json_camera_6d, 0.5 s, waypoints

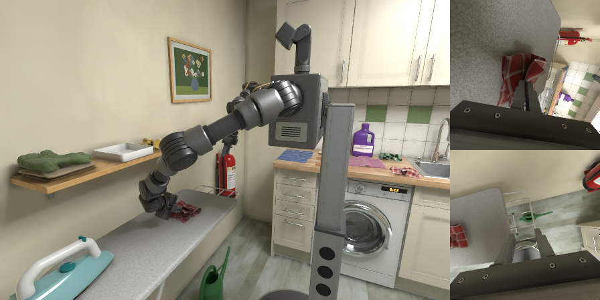R -1 22 1433, -31 89 33, 43 -17 89, 40. L -220 281 1121, 37 38 85, 34 -90 26, 4. Base. Camera 1451, -1 -97 -23
{"right": {"position": [-0.001, 0.022, 1.433], "rotation": [-0.846, -0.419, 0.329, 0.430, -0.174, 0.886], "gripper": 0.040}, "left": {"position": [-0.220, 0.281, 1.121], "rotation": [-0.866, -0.190, 0.463, 0.339, -0.903, 0.263], "gripper": 0.004}, "base": [0.000, 0.000, 0.000]}

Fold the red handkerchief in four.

{"right": {"position": [0.000, 0.023, 1.433], "rotation": [-0.844, -0.426, 0.325, 0.430, -0.176, 0.886], "gripper": 0.040}, "left": {"position": [-0.222, 0.290, 1.118], "rotation": [-0.866, -0.191, 0.462, 0.340, -0.903, 0.264], "gripper": 0.012}, "base": [0.000, 0.000, 0.000]}
